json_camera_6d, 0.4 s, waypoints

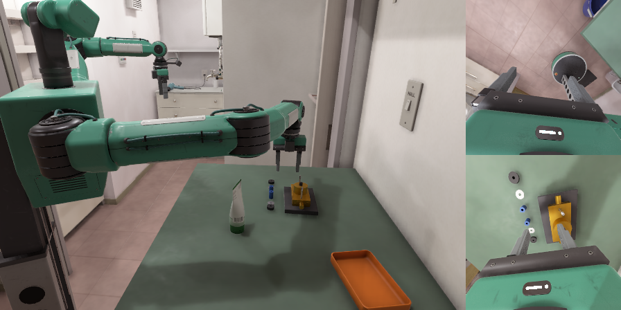R 198 47 1046, 1 94 35, 99 4 -14, 58. L -341 -299 1421, 1 93 36, 38 33 -86, 110. Base. Camera 1546, -1 -93 -36
{"right": {"position": [0.198, 0.047, 1.046], "rotation": [0.141, -0.345, 0.928, 0.990, 0.040, -0.135], "gripper": 0.058}, "left": {"position": [-0.341, -0.299, 1.421], "rotation": [0.924, -0.142, 0.355, 0.383, 0.327, -0.864], "gripper": 0.110}, "base": [0.000, 0.000, 0.000]}

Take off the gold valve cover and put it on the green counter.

{"right": {"position": [0.243, 0.071, 1.016], "rotation": [0.141, -0.346, 0.928, 0.990, 0.039, -0.136], "gripper": 0.058}, "left": {"position": [-0.342, -0.299, 1.421], "rotation": [0.924, -0.143, 0.355, 0.383, 0.328, -0.864], "gripper": 0.110}, "base": [0.000, 0.000, 0.000]}
